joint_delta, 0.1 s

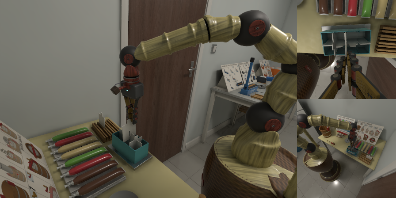R joints -5 -15 68 60 -4 71 129, 558 27 174, -6 -7 -100, 84 -54 -1, 2. Torso joints 89. Base. Camera 392 662 540, 15 -92 -37, -98 -19 7

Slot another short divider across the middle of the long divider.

R514478513517523473478498 B500500500
